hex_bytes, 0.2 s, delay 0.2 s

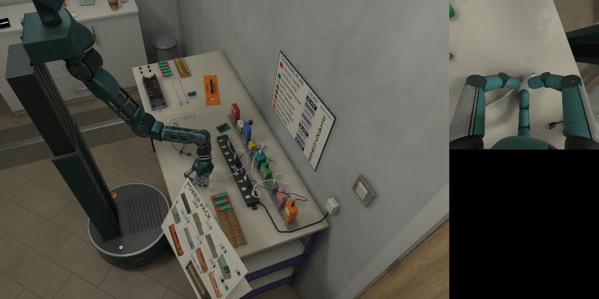R -127 1282 868, -38 92 -9, -66 -20 73, 15, tips 0 -16 137, 14 8 137, -14 8 136. Base. Camera 1298, 1 77 64, 100 -1 0

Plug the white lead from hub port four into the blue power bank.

7E17ED846800800800E4E800800800800800800800800800800800800
